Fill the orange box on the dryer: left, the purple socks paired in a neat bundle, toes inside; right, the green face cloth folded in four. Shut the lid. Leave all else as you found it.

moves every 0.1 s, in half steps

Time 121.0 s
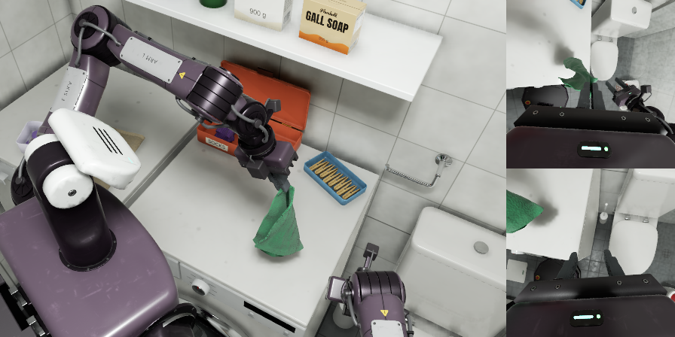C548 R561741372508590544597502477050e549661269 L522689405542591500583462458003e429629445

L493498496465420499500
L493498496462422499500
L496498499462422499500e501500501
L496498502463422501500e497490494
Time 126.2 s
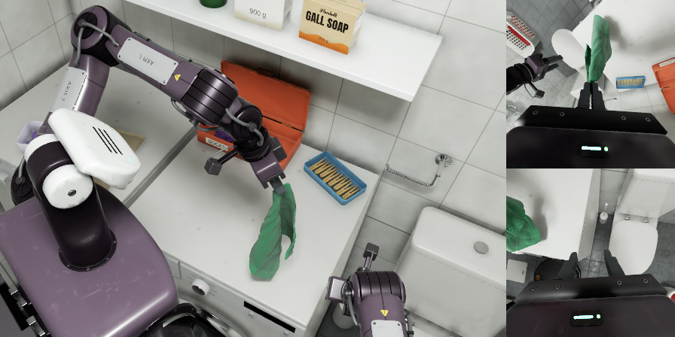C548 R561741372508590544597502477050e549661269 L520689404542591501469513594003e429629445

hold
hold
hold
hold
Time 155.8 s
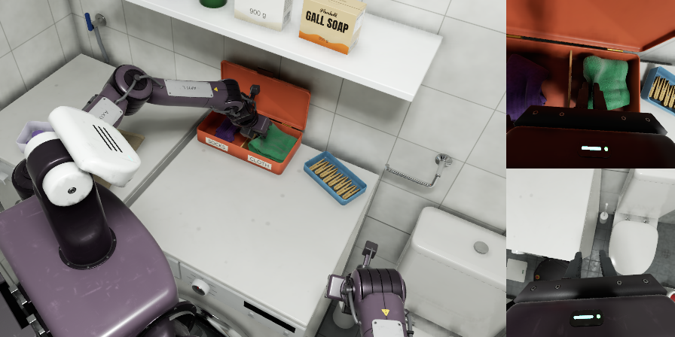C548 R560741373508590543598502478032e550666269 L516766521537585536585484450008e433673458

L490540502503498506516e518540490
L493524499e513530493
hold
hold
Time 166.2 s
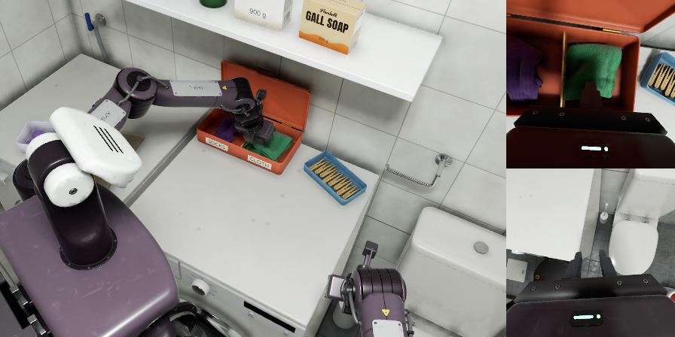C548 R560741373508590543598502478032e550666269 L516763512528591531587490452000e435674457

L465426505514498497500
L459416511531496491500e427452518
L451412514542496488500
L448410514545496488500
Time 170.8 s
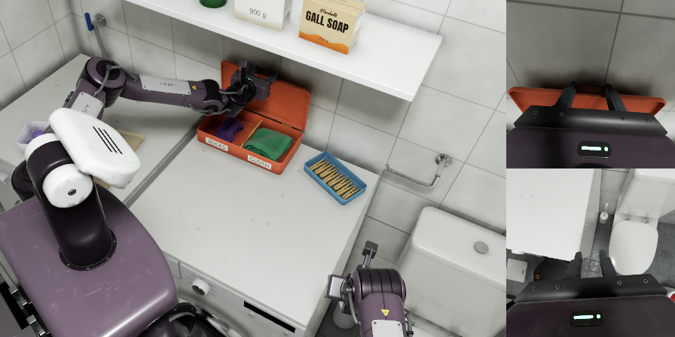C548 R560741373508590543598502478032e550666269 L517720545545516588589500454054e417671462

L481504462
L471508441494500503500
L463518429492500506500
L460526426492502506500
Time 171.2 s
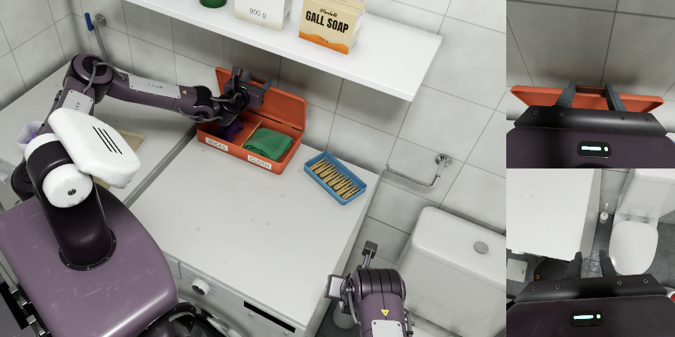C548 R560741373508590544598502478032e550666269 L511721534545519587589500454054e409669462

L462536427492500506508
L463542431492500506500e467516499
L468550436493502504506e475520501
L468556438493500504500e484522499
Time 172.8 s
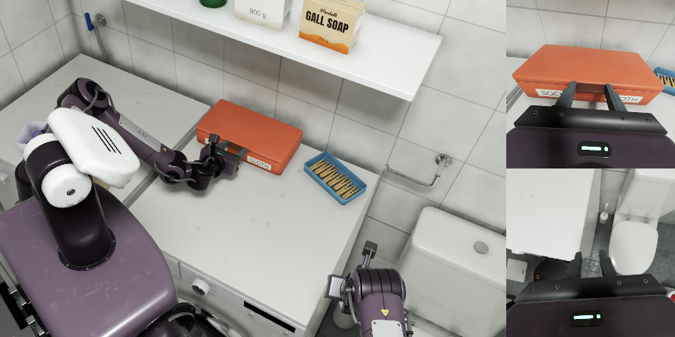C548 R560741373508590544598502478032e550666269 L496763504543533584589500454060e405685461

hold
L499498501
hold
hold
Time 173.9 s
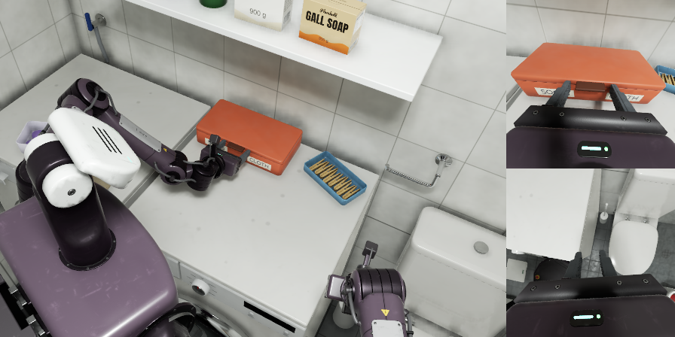C548 R560741373508590543598502478032e550666269 L496763504543534584589501454075e405686461

hold
L484482471490500504500
L468464441482500507500
L460456432480502509500
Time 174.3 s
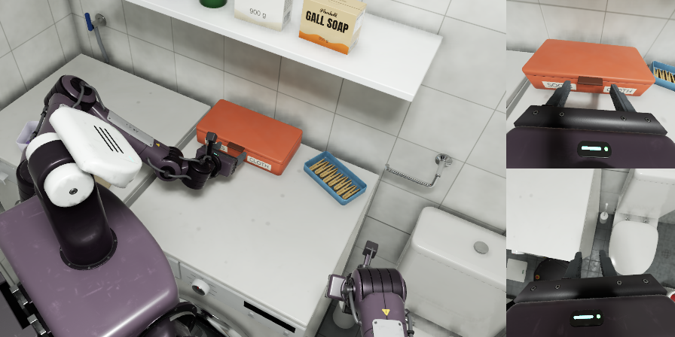C548 R560741373508590543598502478032e550666269 L492759496542543580589500454075e397684461

L463458431479502510500
L465460436479500510500
L468464438480500509500
L477476461489500506500
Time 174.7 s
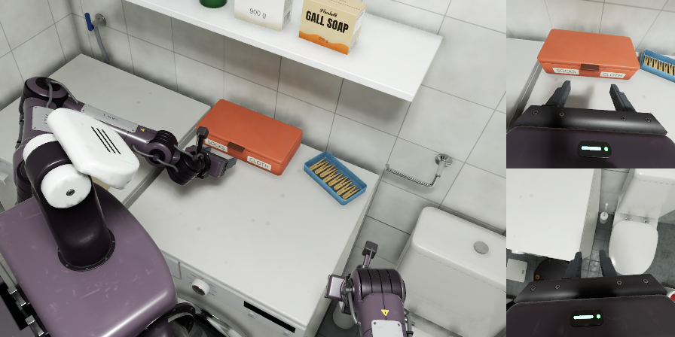C548 R560741373508590544598502478032e550666269 L485750483539556573588499453075e384682457

L488490486
hold
hold
hold
hold
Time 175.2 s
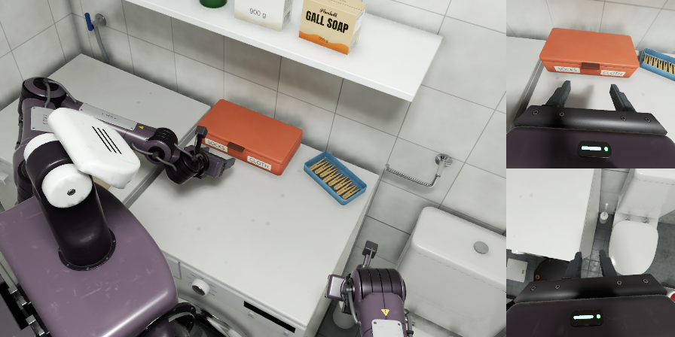C548 R560741373508590543598502478032e550666269 L484750483539557573588499453075e383682457

L497498497
hold
hold
hold
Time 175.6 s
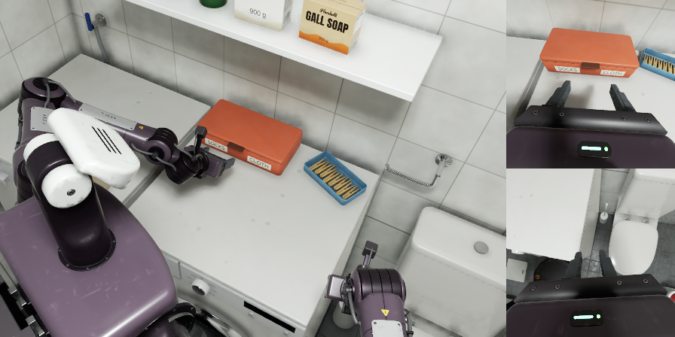C548 R560741373508590543598502478032e550666269 L484750482539557573588499453075e383682457

hold
hold
hold
hold
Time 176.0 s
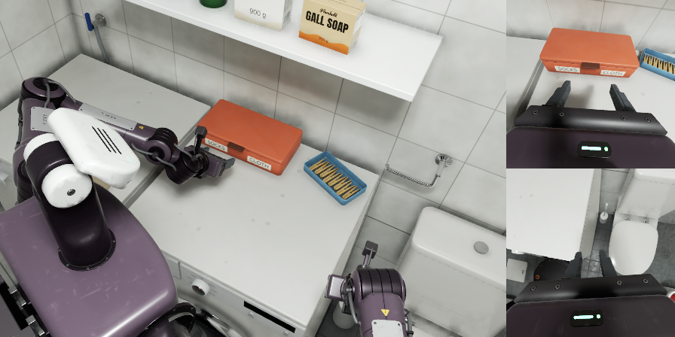C548 R560741373508590543598502478032e550666269 L484750482539557573588499453075e383682457

hold
hold
hold
hold
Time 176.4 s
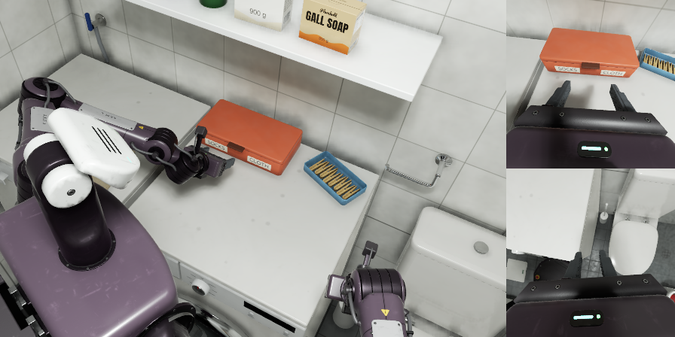C548 R560741373508590543598502478032e550666269 L484750482539557573588499453075e383682457

done
